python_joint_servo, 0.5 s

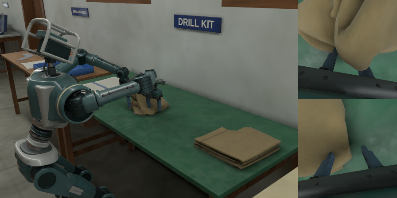R joints 103 24 -108 78 -80 75 -142, 564 -113 844, 13 3 -99, 24 -97 0, 68. L joints 109 22 -116 91 104 -65 34, 508 71 827, 12 -7 -99, -49 -87 0, 45. Torso joints 256. Base. Camera -439 -1436 1519, 55 76 -35, 80 -60 -4
right.servo_j([1.803, 0.416, -1.879, 1.354, -1.394, 1.310, -2.481])
right.gripper.move(0.068)
left.servo_j([1.906, 0.388, -2.026, 1.586, 1.816, -1.140, 0.586])
left.gripper.move(0.045)
torso.move(0.256)
base.move(0.000, 0.000, 0.000)

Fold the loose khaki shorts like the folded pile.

right.servo_j([1.759, 0.423, -1.897, 1.356, -1.426, 1.267, -2.480])
left.servo_j([1.910, 0.378, -2.057, 1.582, 1.825, -1.112, 0.591])
left.gripper.move(0.042)
torso.move(0.255)
